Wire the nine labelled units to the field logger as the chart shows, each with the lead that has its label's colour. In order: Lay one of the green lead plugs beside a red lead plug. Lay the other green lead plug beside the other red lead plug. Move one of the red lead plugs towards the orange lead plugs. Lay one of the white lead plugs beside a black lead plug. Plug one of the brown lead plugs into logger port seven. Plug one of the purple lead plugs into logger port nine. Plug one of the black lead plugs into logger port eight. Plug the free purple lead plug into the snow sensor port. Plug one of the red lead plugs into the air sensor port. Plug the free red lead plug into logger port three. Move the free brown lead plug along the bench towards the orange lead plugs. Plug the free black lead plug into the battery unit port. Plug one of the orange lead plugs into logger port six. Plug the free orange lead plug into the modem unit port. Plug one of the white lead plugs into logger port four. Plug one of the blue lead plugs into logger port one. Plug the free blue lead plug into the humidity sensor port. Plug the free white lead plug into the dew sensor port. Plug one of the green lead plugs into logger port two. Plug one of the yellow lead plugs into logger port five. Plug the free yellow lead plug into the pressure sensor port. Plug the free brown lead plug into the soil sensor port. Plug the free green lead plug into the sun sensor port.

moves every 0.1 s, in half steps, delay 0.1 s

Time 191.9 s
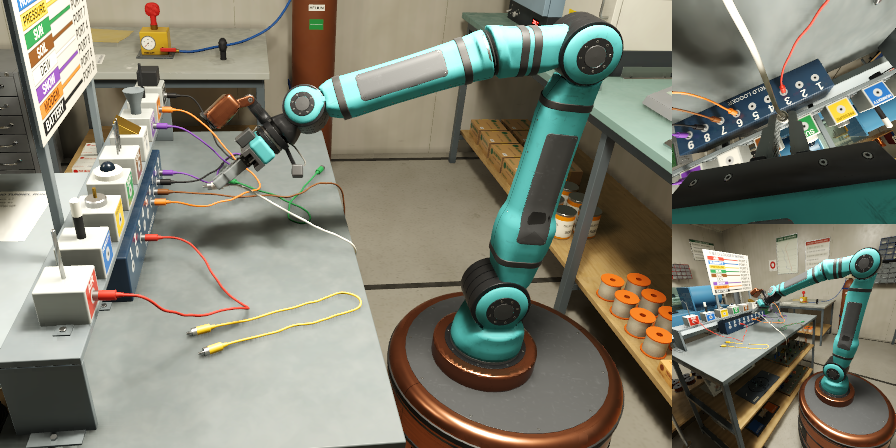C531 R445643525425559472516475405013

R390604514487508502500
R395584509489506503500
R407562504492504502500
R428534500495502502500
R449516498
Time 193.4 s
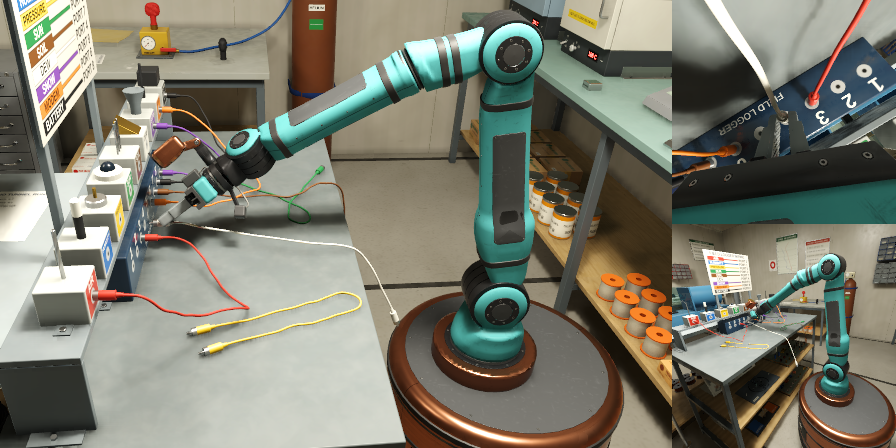C531 R417664527423556470512466407013

hold
R503496499
hold
hold
hold
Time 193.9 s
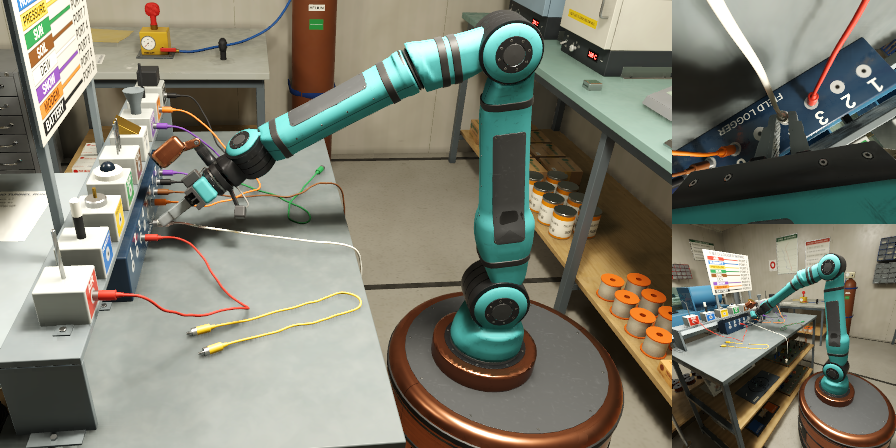C531 R417664527423556470512466407013

hold
hold
hold
hold
hold
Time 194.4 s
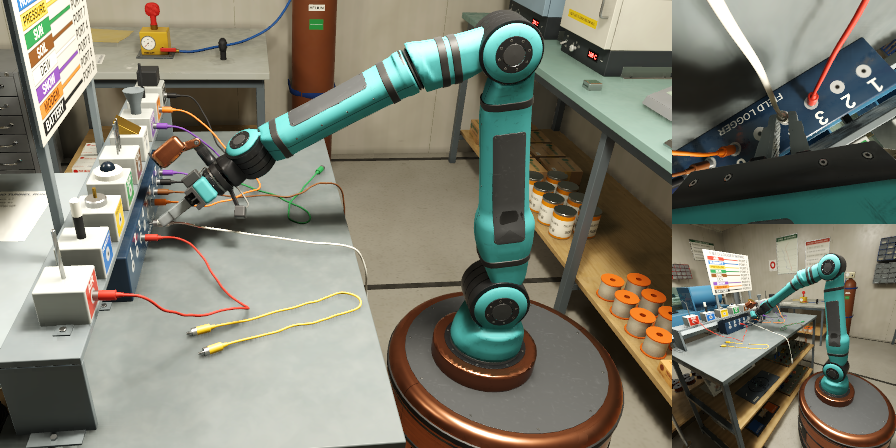C531 R417664527423556470512466407013

hold
hold
hold
hold
hold
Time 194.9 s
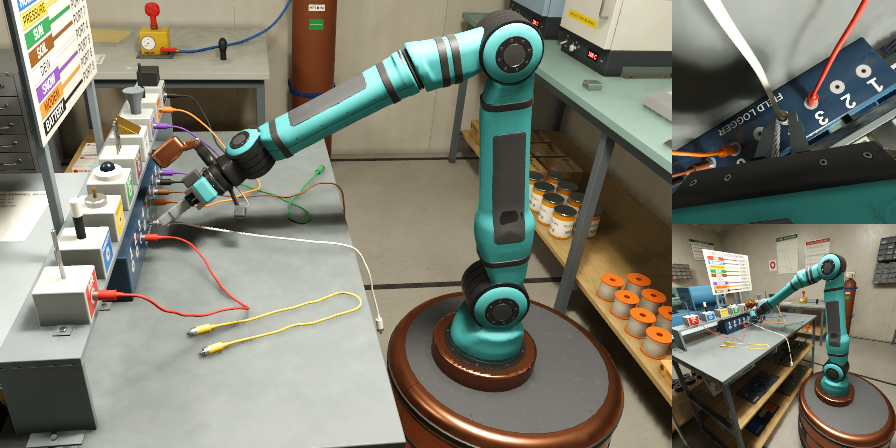C531 R417664527423556470512466407013

hold
hold
R501500498498502504500
R498504499499504506500
R495504497499504506500
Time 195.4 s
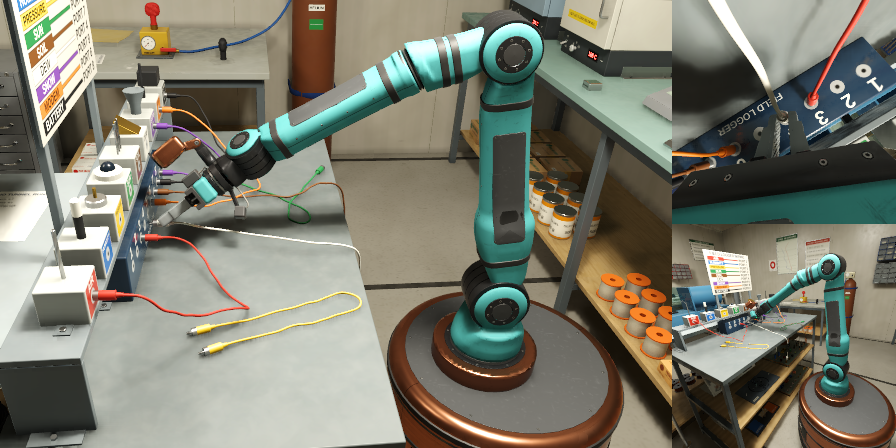C531 R417664527422555470512466407013

R489502499500502504500
R486498497
R485496499
R483496498
R481498497
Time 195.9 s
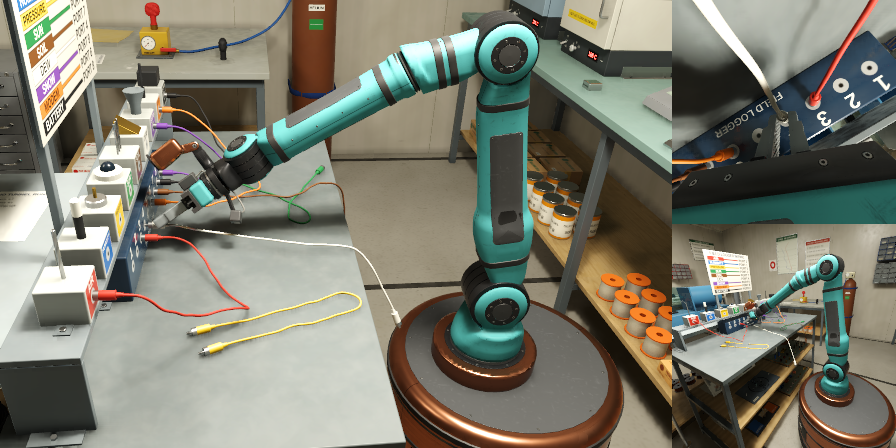C531 R415665526420553471511466407013

R479498498
R476498498
R479498498
hold
hold
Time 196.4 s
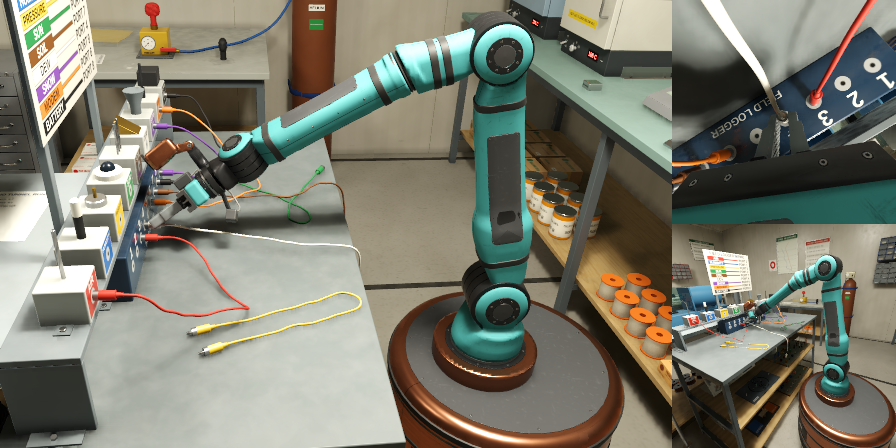C531 R413665526421554470512466407013

hold
R490498497
R496498498
R500498500
R503498499
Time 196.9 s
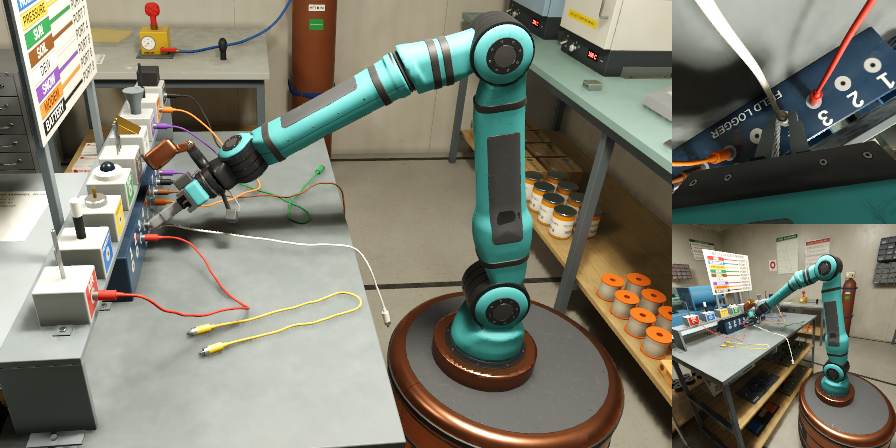C531 R413665526421554471511466407013

R504498500
hold
hold
hold
hold
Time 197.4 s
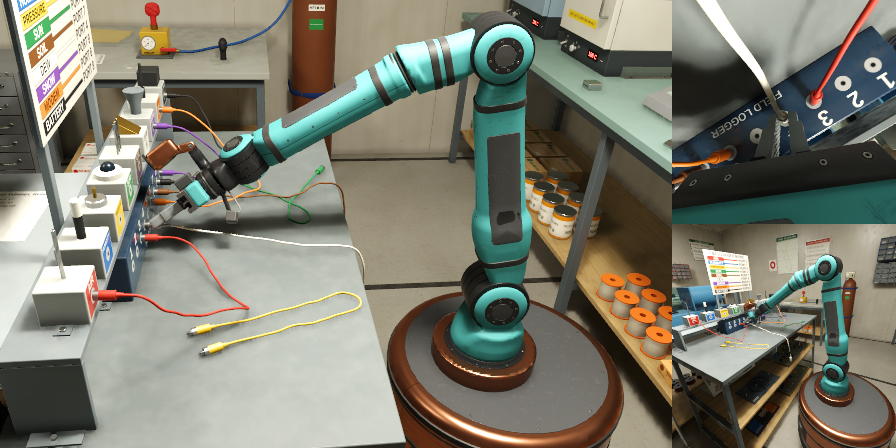C531 R413665526420553471511466407013

hold
hold
hold
hold
hold
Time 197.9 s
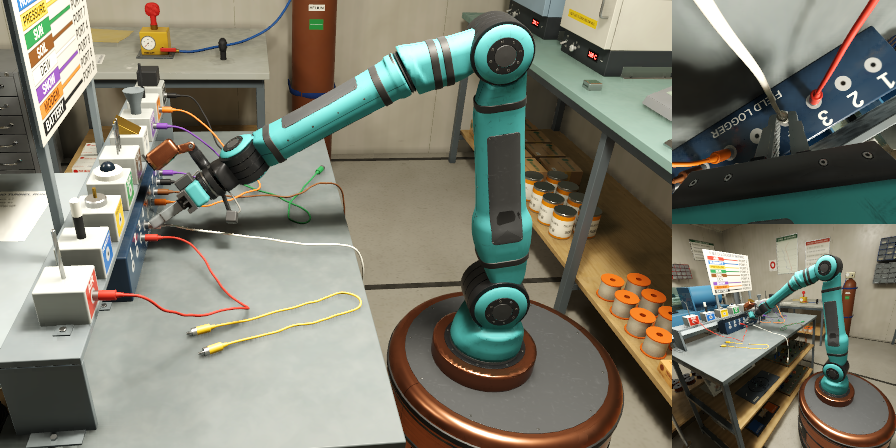C531 R413665526420553471511466407013

hold
hold
hold
hold
hold
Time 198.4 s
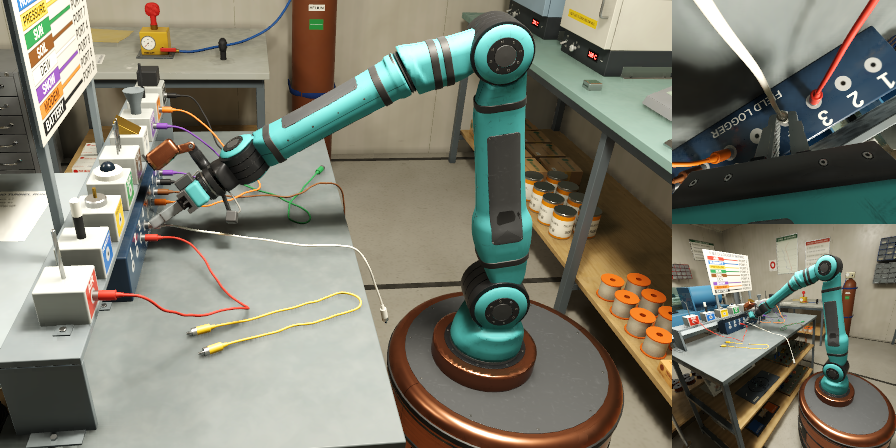C531 R413665526420553471511466407013

hold
hold
hold
hold
hold
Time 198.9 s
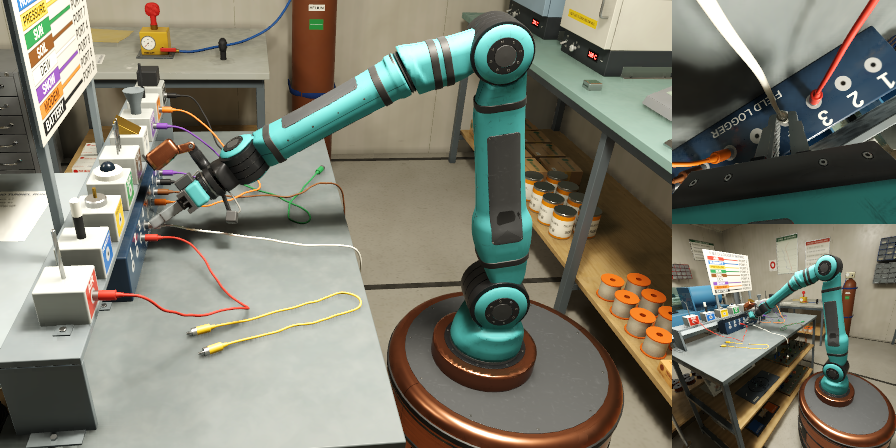C531 R413665526420553471511466407013

hold
hold
hold
hold
hold
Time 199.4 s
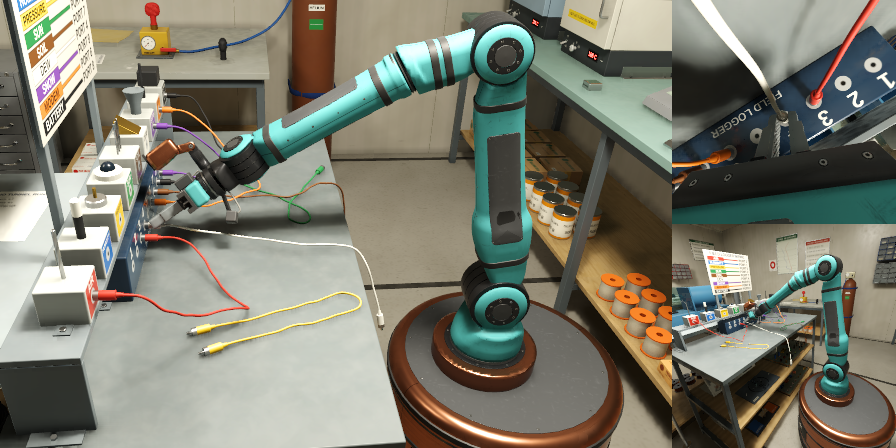C531 R413665526420553471511466407013

hold
hold
hold
hold
hold
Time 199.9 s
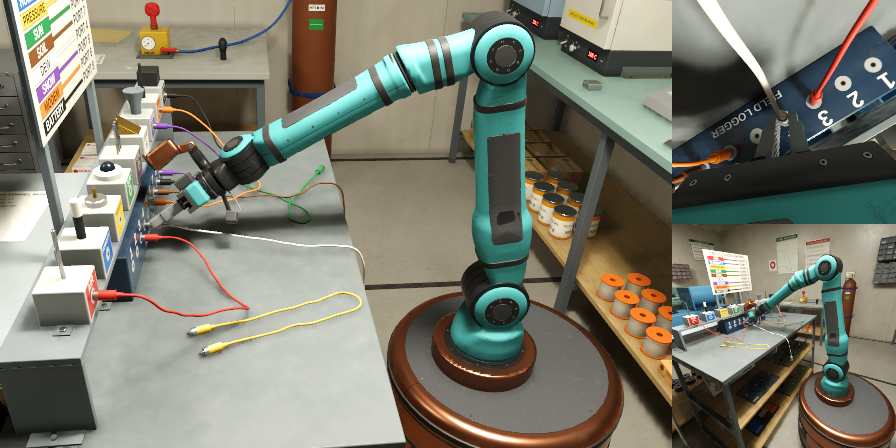C531 R413665526420553471511466407013

hold
hold
hold
hold
hold
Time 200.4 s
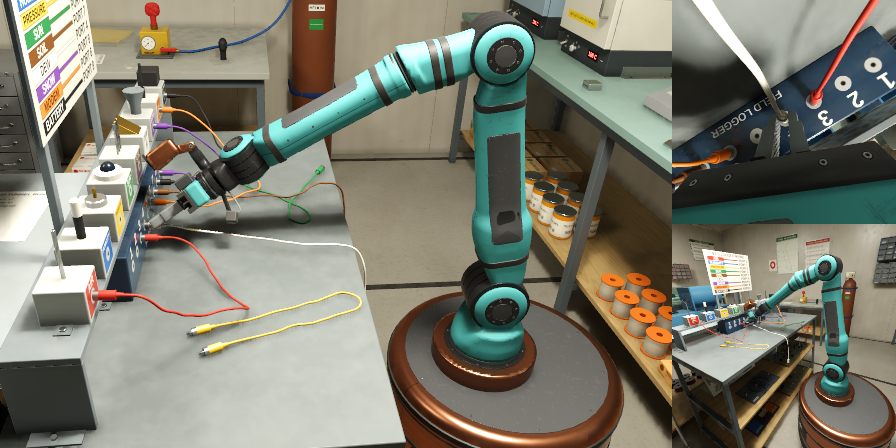C531 R413665526420553471511466407013

hold
hold
hold
hold
hold
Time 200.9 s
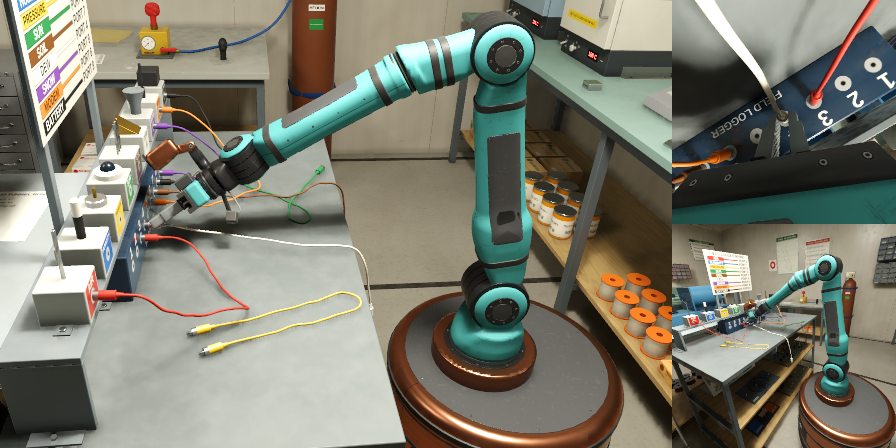C531 R413665526420553471511466407013

hold
hold
hold
hold
hold
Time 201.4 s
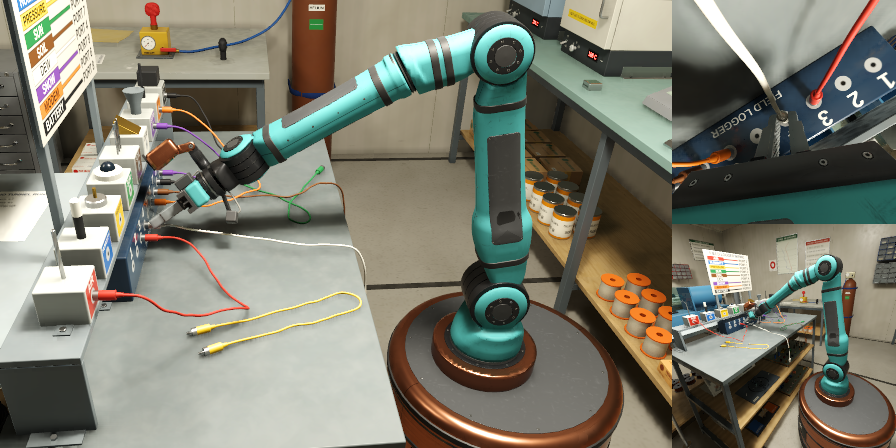C531 R413665526420553471511466407013

hold
hold
hold
hold
hold
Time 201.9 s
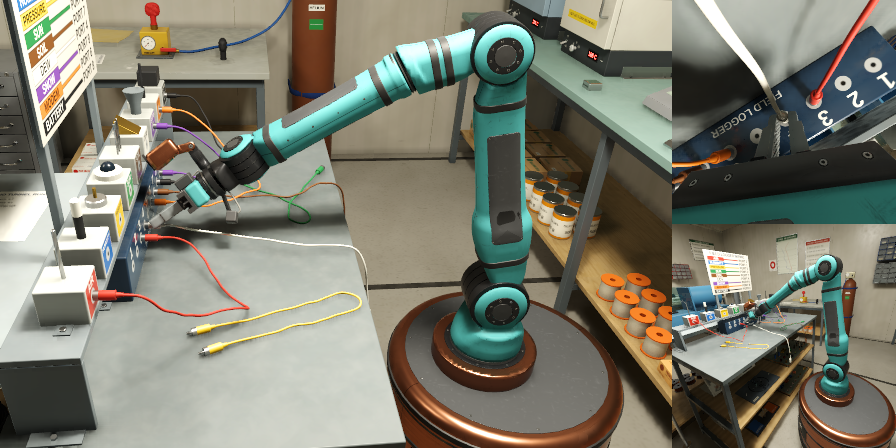C531 R413665526420553471511466407013

hold
hold
hold
hold
hold
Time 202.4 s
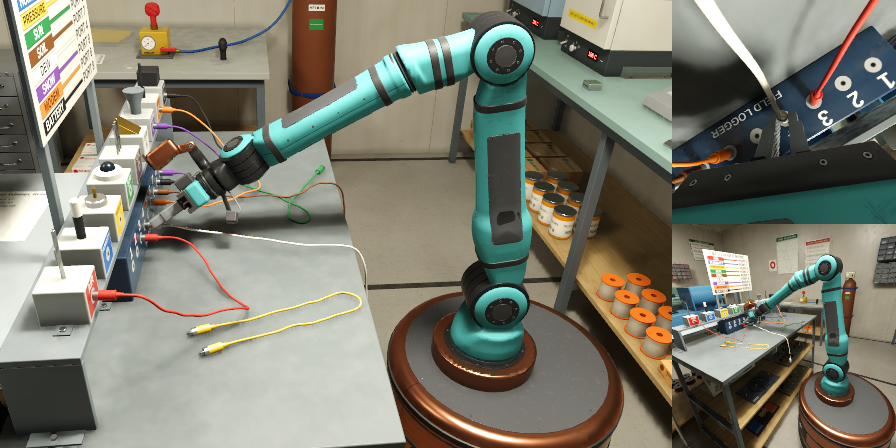C531 R413665526420553471511466407013

hold
hold
R503498499500500500518
hold
hold
hold
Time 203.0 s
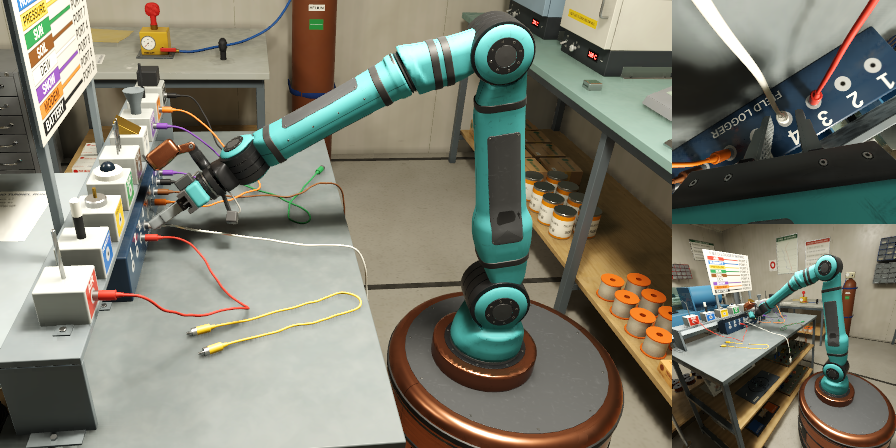C531 R413665526420553471511466407031

R504496502
R520488506
R537478511501500498500
R562462520504502497500
R578450528507504495500
R576446532513506493500
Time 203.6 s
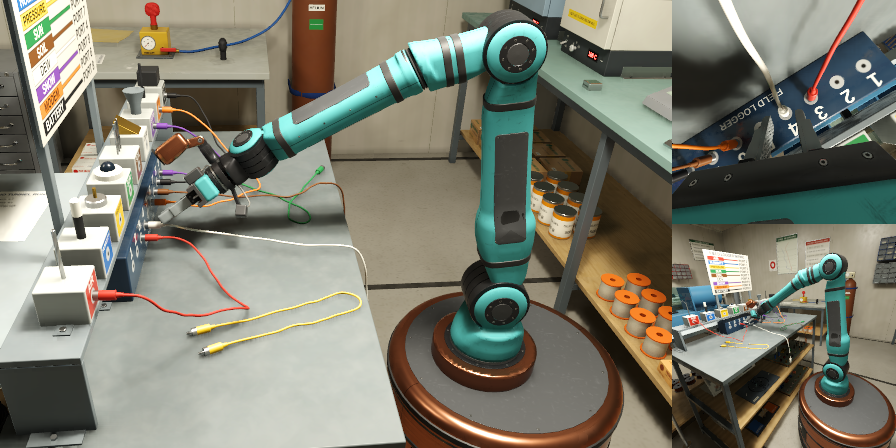C531 R419661528420554472510467406031

R567446532515508490500
R556450528517510489500
R551450527517510486500
R547452527518512487500
R544452528517512486500
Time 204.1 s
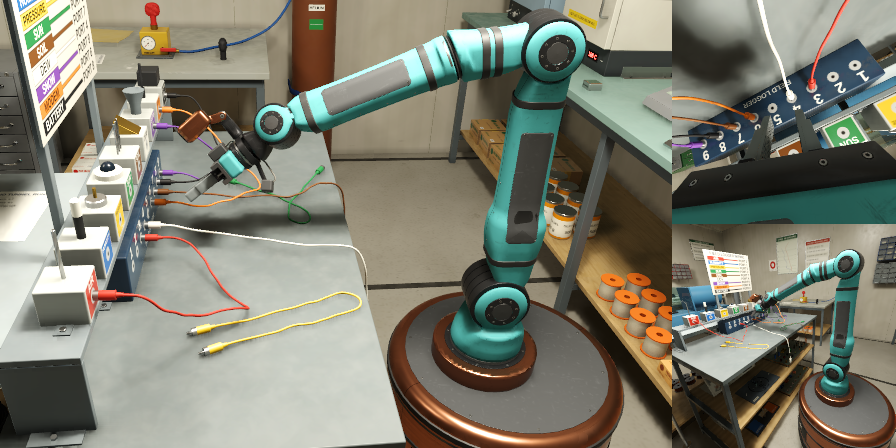C531 R433651534423562483503476403031

R537460524516510488500
R530468521512508491500
R517480514508506493500
R510488507
hold
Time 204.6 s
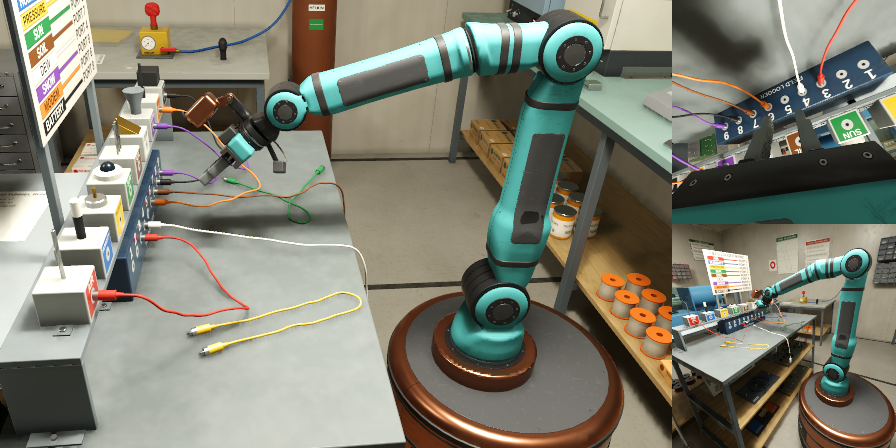C531 R439644539427569494495486401031

hold
hold
B498500500
B488500500
B472500500
B456500500
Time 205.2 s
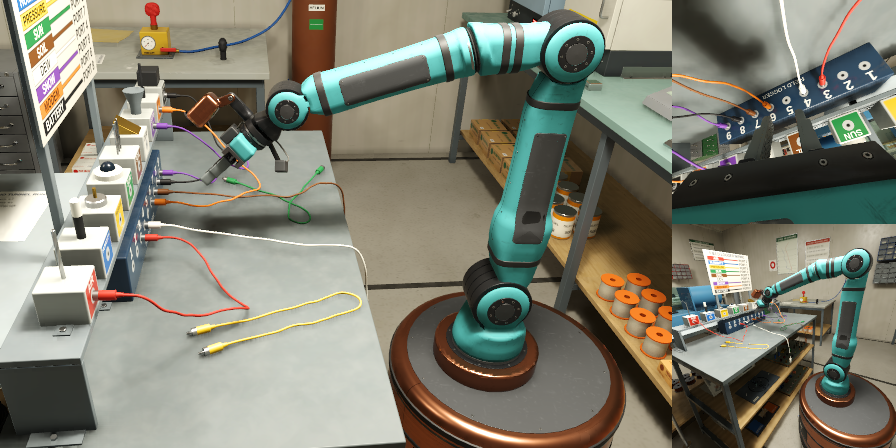C531 R441644539428569494495486401031

B445500500
B440500499
B441500499
B449500500
B461500500
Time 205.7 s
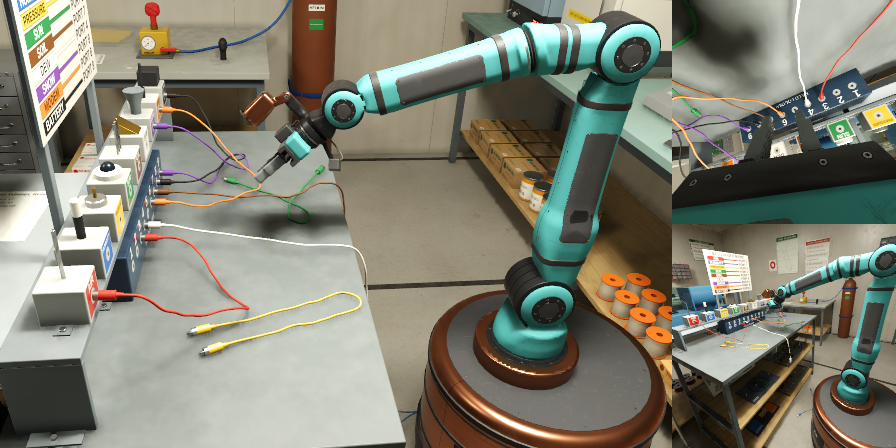C531 R470643542428569494495486401031

B477500500
hold
B499500500
B499500500
B497500500
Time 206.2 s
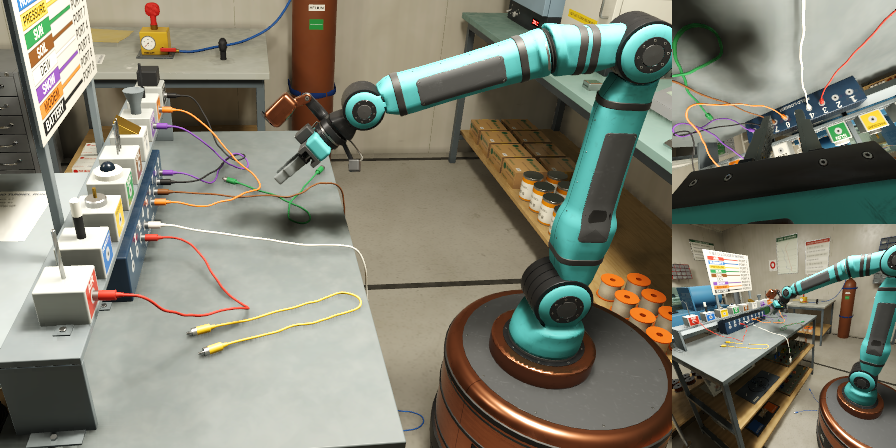C531 R477644543428569494494486401031

B496500500
B495500500
B494500500
B493500500
B493500500
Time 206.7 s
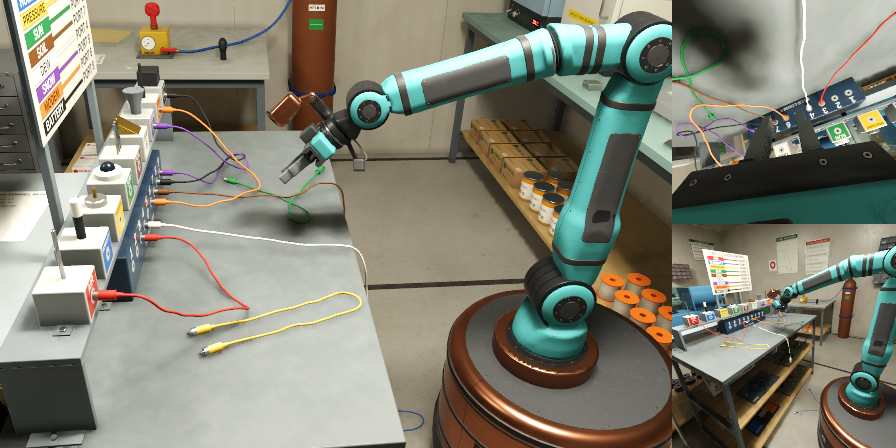C531 R479644543428569494495486401031

B492500500
B491500500
B490500500
B490500500
B490500500
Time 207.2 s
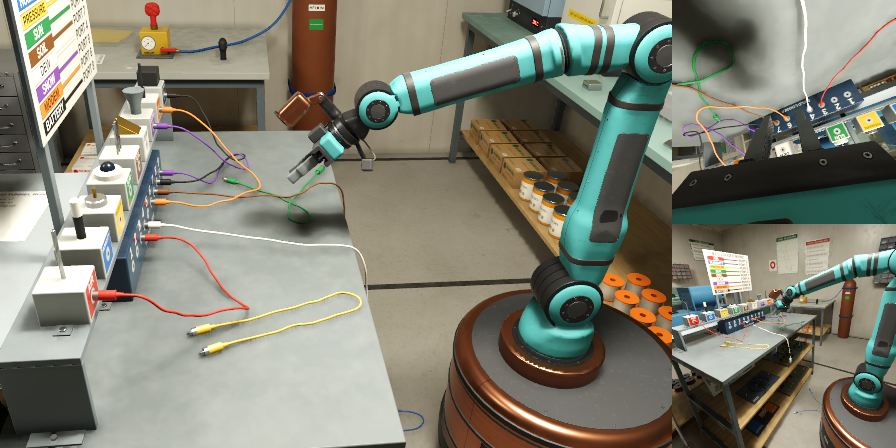C531 R484644544428569494495486401031

B490500500
B489500500
B488500500
B488500500
B488500500
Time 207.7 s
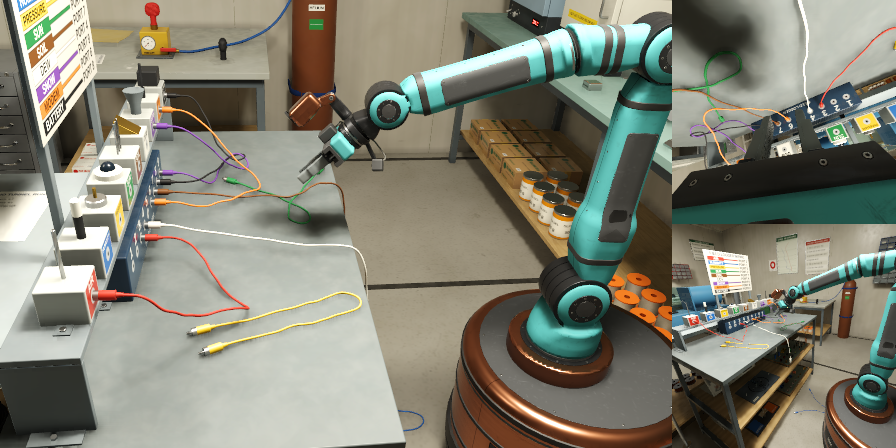C531 R490644544428569494495486401031

B489500500
B489500500
B489500500
B489500500
B489500500
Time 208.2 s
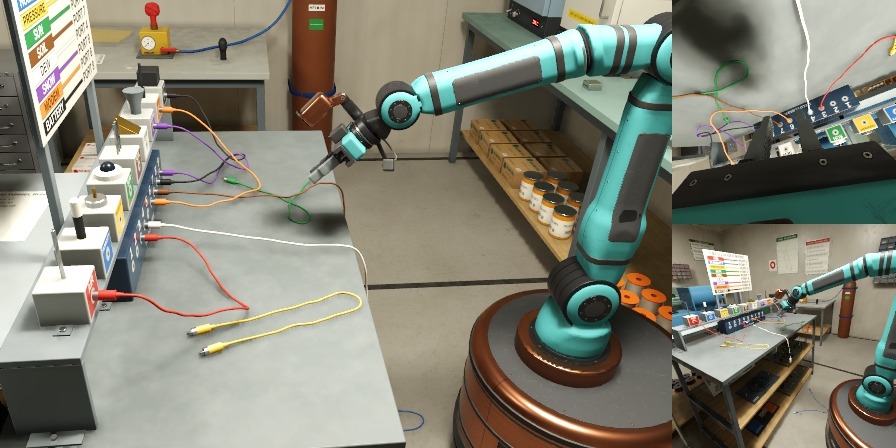C531 R495644545428569494495486401031

B490500500
B490500500
B491500500
B492500500
B493500500
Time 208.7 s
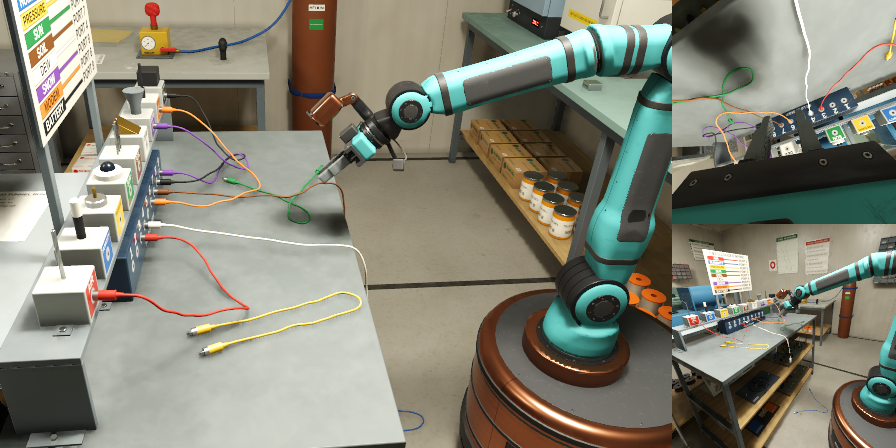C531 R500644545428569494495486401031

B493500500
B494500500
B495500500
B496500500
hold
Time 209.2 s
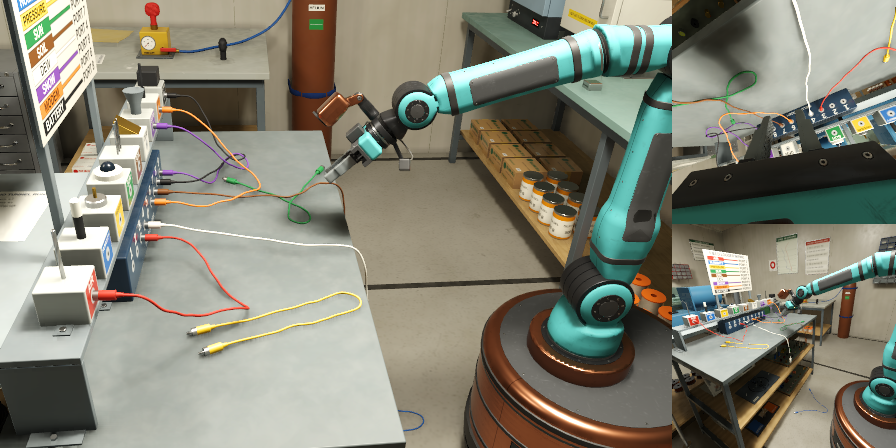C531 R503644545428569494495486401031

B498500500
hold
hold
hold
hold
hold
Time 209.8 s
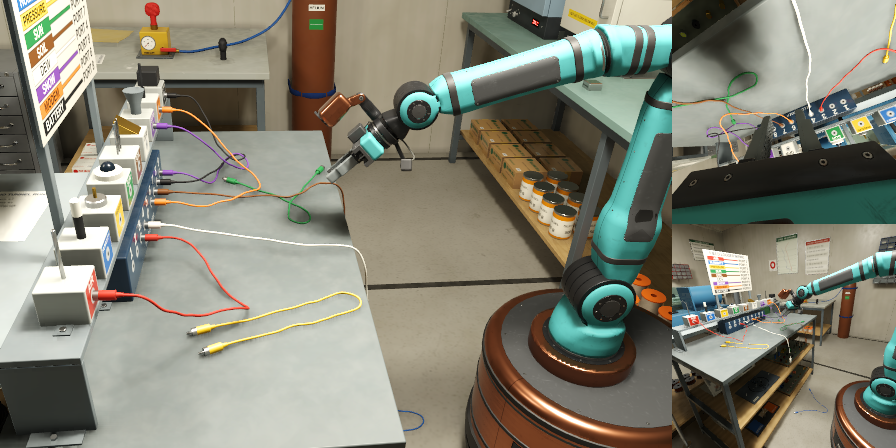C531 R504644545428569494495486401031

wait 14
B500502500
B501512500
B502527500
B503542500
B503553499
B503560499
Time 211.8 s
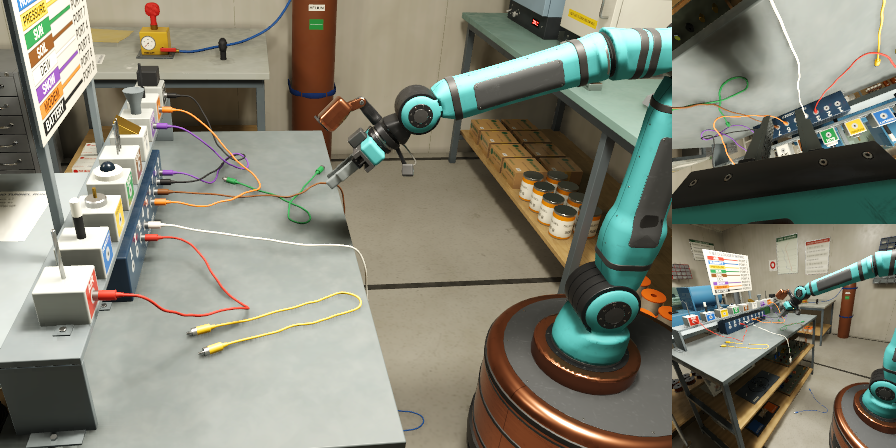C531 R504644539428569494495486401031

B503562499
B503557500
B503548500
B502535500
B501519500
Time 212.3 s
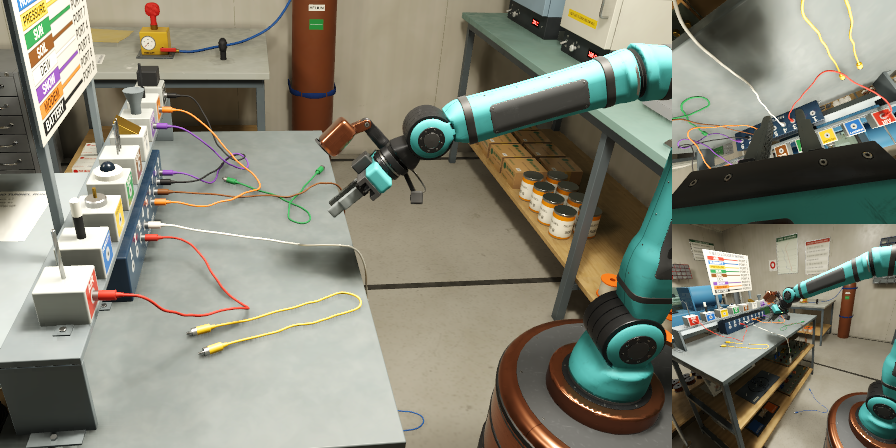C531 R505644507428569495494486401031

hold
hold
hold
hold
hold
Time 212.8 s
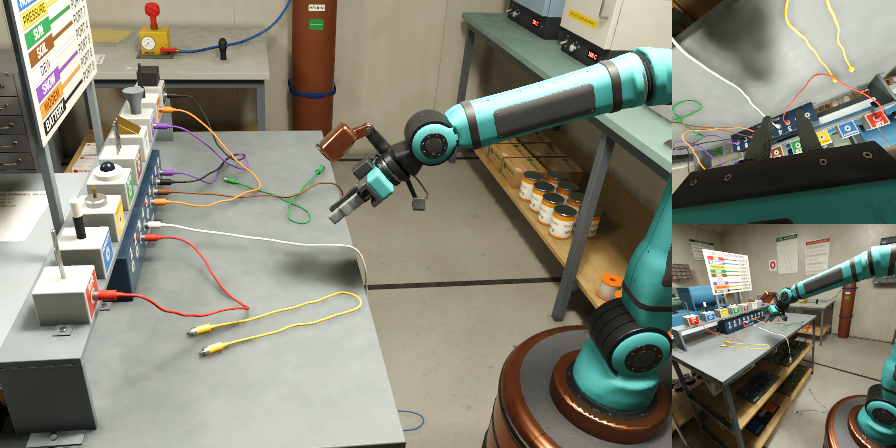C531 R505644503428569494494486401031

hold
R504496502
R510494515501502498500
R520490534502504496500
R536484560503508495500
R552480585504510493500
